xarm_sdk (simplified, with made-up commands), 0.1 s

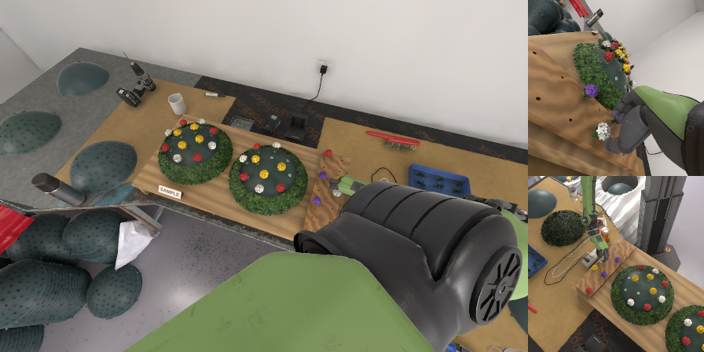R 259 -491 182, 36 -22 -91, 84 49 21, 41, tips 15 19 124, 24 75 125, 6 75 126, -10 40 66. Head -33 60. Camera 106 -37 939, 42 -27 -87, -54 -84 0
arm.set_servo_cartesian([258.8, -491.0, 182.5, 167.0, 21.3, 115.4])
arm.set_gripper_position(367)
arm.move_thumb(14.8, 18.7, 124.2)
arm.move_index(23.7, 75.3, 125.4)
arm.move_middle(6.3, 75.1, 125.7)
arm.move_ring(-10.1, 40.3, 66.1)
head.move(-32.9, 60.0)

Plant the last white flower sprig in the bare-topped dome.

arm.set_servo_cartesian([258.2, -490.3, 167.3, 167.0, 21.3, 111.4])
arm.move_thumb(15.0, 19.1, 124.2)
arm.move_index(23.6, 75.3, 125.4)
arm.move_middle(6.3, 74.4, 125.7)
arm.move_ring(-10.1, 40.3, 66.2)
head.move(-32.8, 60.0)
